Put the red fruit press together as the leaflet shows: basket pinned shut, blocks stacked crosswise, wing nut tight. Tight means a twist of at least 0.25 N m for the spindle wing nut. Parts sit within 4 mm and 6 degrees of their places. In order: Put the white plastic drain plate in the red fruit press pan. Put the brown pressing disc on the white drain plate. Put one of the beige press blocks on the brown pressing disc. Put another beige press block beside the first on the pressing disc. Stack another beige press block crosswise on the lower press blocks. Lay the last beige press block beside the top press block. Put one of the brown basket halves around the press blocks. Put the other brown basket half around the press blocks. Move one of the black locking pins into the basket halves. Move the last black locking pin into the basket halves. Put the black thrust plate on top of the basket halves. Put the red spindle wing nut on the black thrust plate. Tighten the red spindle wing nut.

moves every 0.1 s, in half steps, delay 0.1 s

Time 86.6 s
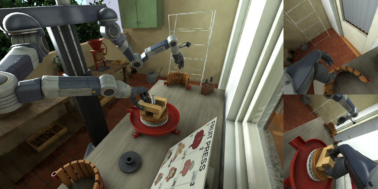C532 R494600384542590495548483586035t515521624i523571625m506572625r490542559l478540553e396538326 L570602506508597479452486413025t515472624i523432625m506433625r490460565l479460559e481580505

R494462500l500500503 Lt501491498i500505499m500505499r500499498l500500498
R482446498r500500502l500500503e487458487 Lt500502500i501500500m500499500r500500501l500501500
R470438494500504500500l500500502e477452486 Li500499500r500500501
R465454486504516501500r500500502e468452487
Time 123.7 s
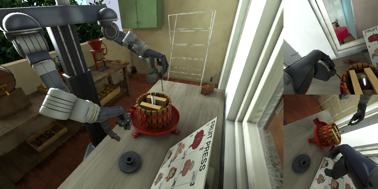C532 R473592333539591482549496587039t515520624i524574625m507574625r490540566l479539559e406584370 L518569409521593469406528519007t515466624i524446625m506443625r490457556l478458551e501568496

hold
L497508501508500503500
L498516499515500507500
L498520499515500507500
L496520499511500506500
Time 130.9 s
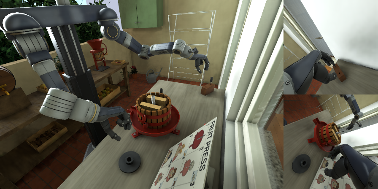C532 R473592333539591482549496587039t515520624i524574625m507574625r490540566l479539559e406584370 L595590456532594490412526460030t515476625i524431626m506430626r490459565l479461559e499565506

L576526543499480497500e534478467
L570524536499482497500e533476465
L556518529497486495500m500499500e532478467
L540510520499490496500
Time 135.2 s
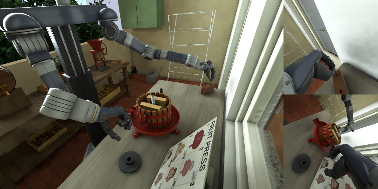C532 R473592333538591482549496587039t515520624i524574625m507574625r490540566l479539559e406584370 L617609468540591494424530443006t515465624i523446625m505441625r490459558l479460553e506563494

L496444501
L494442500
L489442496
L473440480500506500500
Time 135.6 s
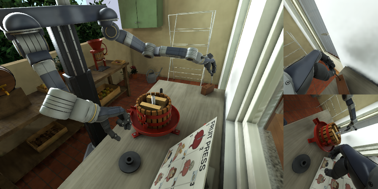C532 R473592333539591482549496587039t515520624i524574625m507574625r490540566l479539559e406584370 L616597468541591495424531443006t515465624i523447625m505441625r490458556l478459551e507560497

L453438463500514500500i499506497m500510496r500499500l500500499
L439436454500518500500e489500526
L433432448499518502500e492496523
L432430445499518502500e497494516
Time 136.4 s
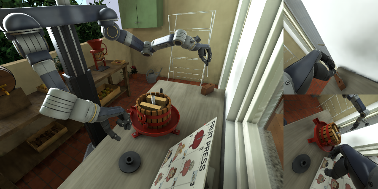C532 R473592333538591482549496587039t515520624i524574625m507574625r490540566l479539559e406584370 L593571449538591486413531461005t515465624i524448625m505441625r490457556l478459551e504559505

L424446437499522502500e513488494
L421456433501522503500e515488488
L420466431502522501500e515492482
L418476430500522500500e513496479
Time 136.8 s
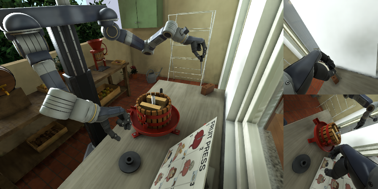C532 R473592333538591482549496587039t515520624i524574625m507574625r490540566l479539559e406584370 L577560436535592480408530476005t515465624i524448625m505441625r490457556l478459551e506557504

L414486429499522502500e513498475
L414492431501522503500e512500470
L414498429501522503500e513502467
L416498430500522500500e515498463
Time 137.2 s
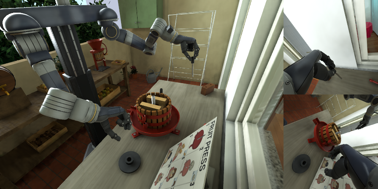C532 R473592333539591482549496587039t515520624i524574625m507574625r490540566l479539559e406584370 L557556419530592475405529493005t515465624i524448625m505441625r490457556l478459551e509557497

L416498430500522500500e515498456
L416498430500522500500i499505499m500511495e515498450
L416498430499522502500e514496446
L415498431501522503500e515494442
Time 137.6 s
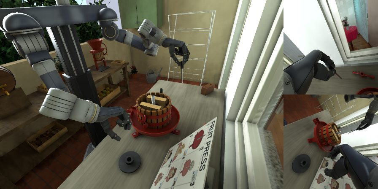C532 R473592333539591482549496587039t515520624i524574625m507574625r490540566l479539559e406584370 L541556405526592471405530507005t515465624i524448625m506441625r490457556l478459551e511556490

L414498431502522501500e515492437
L416500430500522500500e510492434
L416498430500522500500e505492430
L417498432502522501500e501490427
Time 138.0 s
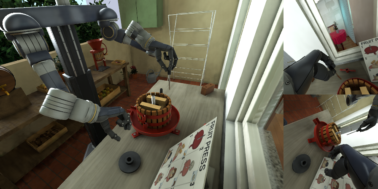C532 R473592333539591482549496587039t515520624i524574625m507574625r490540566l479539559e406584370 L520556388520592467408529525005t515465624i524448625m506441625r490457556l478459551e514554472

L415498431500522500500e500488426
L415500431499522502500e493490426
L419506433499524502500e488494435
L432524444500524500500e486506459
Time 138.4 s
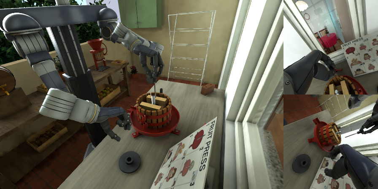C532 R473592333539591482549496587039t515520624i524574625m507574625r490540566l479539559e406584370 L502556372514593465413528540005t515465624i524448625m506441625r490457556l478459551e513552456

L448544459500524500500e487520489
L472548478500520500500
L487542494500514500500
L497526501499508502500
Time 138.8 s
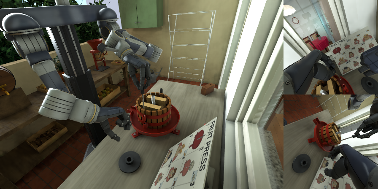C532 R473592333539591482549496587039t515520624i524574625m507574625r490540566l479539559e406584370 L493565364509593464420528553005t515465624i524448625m506441625r490457556l478459551e510556456

L499514502499504502500
L499506502500502500500
hold
hold
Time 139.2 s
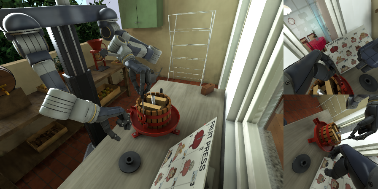C532 R473592333539591482549496587039t515520624i524574625m507574625r490540566l479539559e406584370 L493568364507593464422527556005t515465624i524448625m506441625r490457556l478459551e510558458

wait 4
L499500502
hold
hold
hold
L497508503504500499500
L495518503511500499500
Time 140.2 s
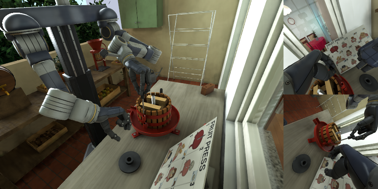C532 R473592333539591482549496587039t515520624i524574625m507574625r490540566l479539559e406584370 L493569365507593464422527556005t515465624i524448625m506441625r490457556l478459551e510558458

L495524503513500500500
L496522501509500499500
L497518501504500499500e500500500
L499516502e501500504
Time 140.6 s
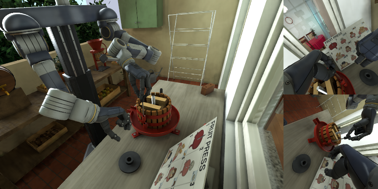C532 R473592333539591482549496587039t515520624i524574625m507574625r490540566l479539559e406584370 L492575365507596472422523558005t515465624i524448625m506441625r490457556l478459551e510558456

L499512502
L499510502
hold
hold
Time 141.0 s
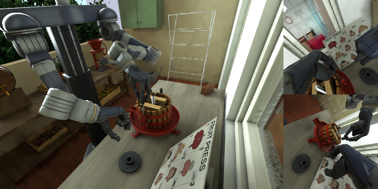C532 R473592333539591482549496587039t515520624i524574625m507574625r490540566l479539559e406584370 L492577365507596472422523558005t515465624i524448625m506441625r490457556l478459551e509558457

hold
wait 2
L497516501
L497532501
L499540502
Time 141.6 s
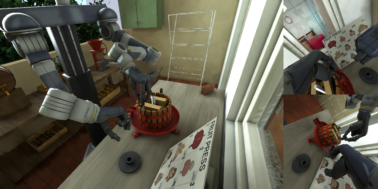C532 R473592333539591482549496587039t515520624i524574625m507574625r490540566l479539559e406584370 L492579365507596472422523558005t515465624i524448625m506441625r490457556l478459551e509559458

L499540502
L499536502e496512511
L499532502e497508509
L497532501e495510509
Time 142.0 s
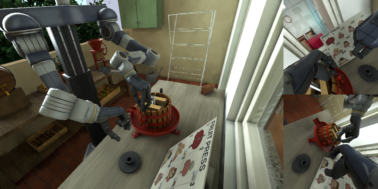C532 R473592333539591482549496587039t515520624i524574625m507574625r490540566l479539559e406584370 L492588365507596472422523558005t515465624i524448625m506441625r490457556l478459551e507563461

L497534501t500484495i498505498m500512494
L499526502
L499514502
hold
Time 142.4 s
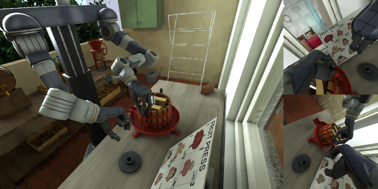C532 R473592333539591482549496587039t515520624i524574625m507574625r490540566l479539559e406584370 L492594365507596471422523558005t515465624i524448625m507441625r490457556l478459551e506566463

hold
L497502501
Rt500496501i499505501m499496498
Rt500487502i497515502m499483487
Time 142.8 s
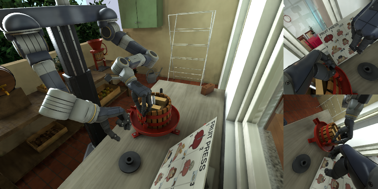C532 R473592333539591482549496587039t515519624i524574625m506574625r490540566l479539559e406584370 L492594365507596471422523558005t515465624i524448625m507441625r490457556l478459551e506566463

Rt500477501i495522501m499471468
Rt500474498i494522498m500477459
Rt500482496i494516496m501489466
Rm501497485
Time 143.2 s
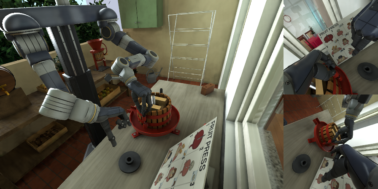C532 R473592333539591482549496587063t515493625i518599626m505544586r490540566l479539559e406584370 L492594365507596471422523558005t515465624i524448625m507441625r490457556l478459551e506566463

Rt500497499m500499494
Rm500500497
hold
hold
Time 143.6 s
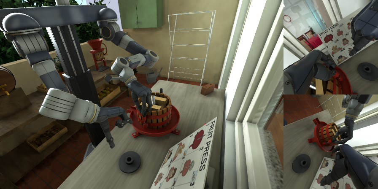C532 R473592333539591482549496587071t515488623i515605623m506543575r490540566l479539559e406584370 L492594365507596471422523558005t515465624i524448625m507441625r490457556l478459551e506566463

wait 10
Lt501483494i499504498
hold
hold
R499512502t500504501i500496501 Lt501485495m499511495
R499528502t500508502i500490503m500500499r500500499 Lt500493498i499502499m500505498
R497536501t500515503i500483503m500500497r500501498l500501499 L499500502t500501500i500499500m500499500
R497536501t500507501i500493501m500501500r500501500l500500501 Lt500502500i500498500m500499500
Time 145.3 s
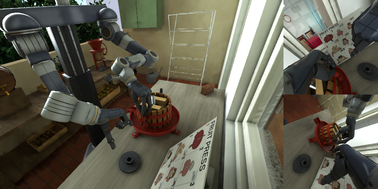C532 R473595333539591482549496587065t515492624i515601625m506543575r490540566l479539559e406585371 L492594365507596471422523558006t515465624i524448625m507441625r490457556l478459551e506566463

R499538502m500500501l500500501 Lt500503500i500497500m500498500
R499538502t500503499i500500499r500500501 L499498502t500504500i500496500m500497500
R497538501t500501499 Lt500509500i502486500m500490500r500501502l500501501
R499536502t500505499i500497499 L497492501t500507500i500487500m500493500r500500504l501502505
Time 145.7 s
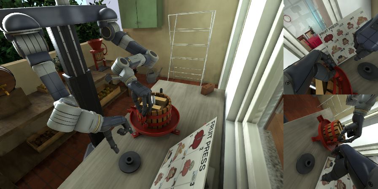C532 R473605333539591482549496587051t515501625i515592626m506544574r490541566l479539560e402587373 L492594365507596472422523558014t515469624i524443625m507437625r490457556l478459551e506566463

R499538502i500496500 L497480501t500504500m500497500r500501504l501501504
R499538502t500505500i500495500 L497464501r500502506l501501506
R497538501t500505500i500494500 L497446501r500502505e514476484
R497538501t500505500m500500499r500500499l500500499 L499436502r500501504l500501504e517468480
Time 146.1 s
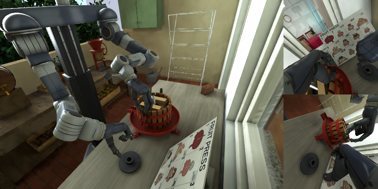C532 R473612333539591482549496587045t515505624i515587625m506543574r490541566l479539560e401588375 L492590365507596472422523558028t515475624i524432625m507432625r490459561l479460556e506565462

R499534502t501513500i501489500m500500497r500500497l500500498 L499432502r500500502l500500502
R499528502t500504500i500496500m501500500r500499500l501500500 L497432501
R499520502t500504500i500495500m500500501l501500500 L496432501r500500501
R497510501t499498500i499502500r500500501l500500501 L497432497m500499500e512462470
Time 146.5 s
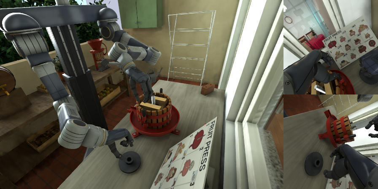C532 R473620333539591482549496587030t516515624i516578625m506543573r490540565l479539559e399589376 L492576365507596472422523558028t515475624i524431625m507432625r490460565l478461559e509558457

R497504501t500499500i500502500 L508444488504502501500
L523462482506502502500t500501500i500499501
L553494488508504501500m500499500
L583526498510504501500t500502500i500498500m500498500
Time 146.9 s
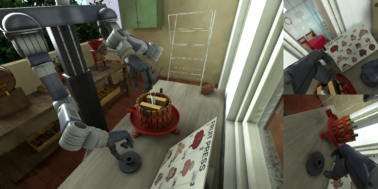C532 R473622333539591482549496587033t515514624i515580625m506544574r490540566l478539560e399589376 L494564362506596474422521559029t515475624i524431625m507431625r490460566l478461560e511551452

L599540506510504501500e511506548
L599542508510504501500t500502500e511502544
L596542509510504501500e508500534
L597542507510504501500t501502500i500498500m500499500e506498525
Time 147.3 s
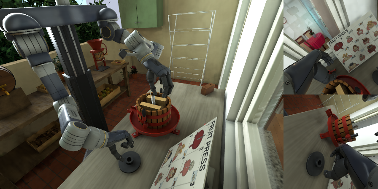C532 R473622333539591482549496587033t515514624i515580625m506544574r490540566l478539560e399589376 L514572362504598482424515563033t514477624i524429625m507429625r490460566l478461560e514551460

L597542505510504501500
L597540505512504502500t500502500m500498500
L597540507512504502500
L595540507510504501500i500499500m500498500
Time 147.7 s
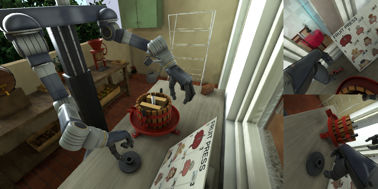C532 R473622333539591482549496587033t515514624i515580625m506544574r490540566l478539560e399590376 L535581364502600491426508567036t515479624i524427625m507428626r490460566l478461560e515551463

L587536506508504501500t500501500
L577532505508504501500t500501500i500499500e501482477
L558524503506504500500
L539516503504502499500
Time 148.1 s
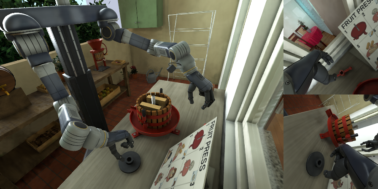C532 R473621333539591482549496587033t515514624i515580625m506544574r490540566l478539560e399589376 L555590365500600498428501569039t515480624i524427625m507426626r490460566l478461560e515548460

L520510503
L510504501
L504500501
hold
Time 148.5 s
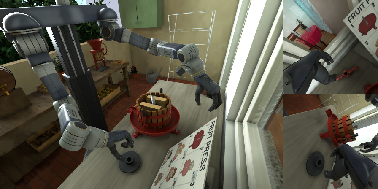C532 R473622333539591482549496587033t515514624i515580625m506544574r490540566l478539560e399589377 L561593365500600500429500570039t515480624i524426625m507426626r490460566l478461560e515547458

hold
R497514501
R497530501
R497542501
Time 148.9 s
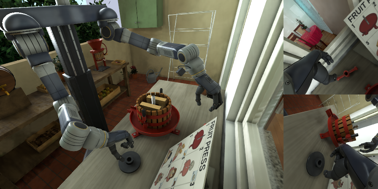C532 R473623333539591482549496587033t515514624i515580625m506544574r490540566l478539560e399589377 L562593365500600500429500570039t515480624i524426625m507426626r490460566l478461560e515547458

R497548501
R497542501
R497530501
R497518501
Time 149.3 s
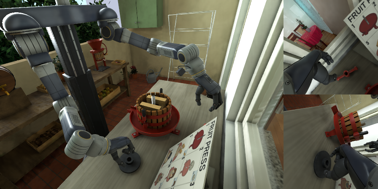C532 R473633333539591482549496587033t515514624i515580625m506544574r490540566l478539560e398590377 L562593365500600500429500570039t515480624i524426625m507426626r490460566l478461560e515547458

R497512501
hold
L498500499
R500504500500500500500
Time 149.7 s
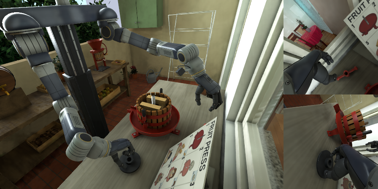C532 R473635333539590482549496587033t514514624i515580625m506544574r490540566l478539560e397590378 L561592365500600500429500570039t515480624i524426625m507426626r490460566l478461560e515547458

Rt501505500i500495500
hold
R499504502502500501500i500495500
R499504504t502505500i500495500
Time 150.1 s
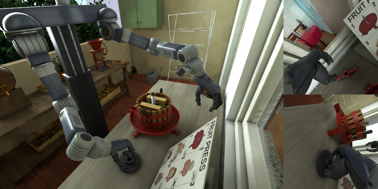C532 R473635333539590481550497587030t513515624i515576625m506544574r490540566l478539560e397590378 L561593365500600500429500570039t515480624i524426625m507426626r490460566l478461560e515547457

Ri500495500
Ri500495500
Rt502505500i499500500
hold
Rt502505500i500501500
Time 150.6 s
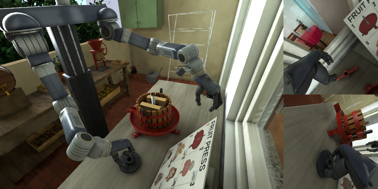C532 R473635333538590481550497587026t513518624i515573626m506543574r490540566l478539560e397590378 L562593365500600500429500570039t515480624i524426625m507426626r490460566l478461560e515547457

Rt502505500
hold
Rt503505500
Rt503505500
Rt503505500
Rt503505500
Rt503506500
hold
Rt503506500
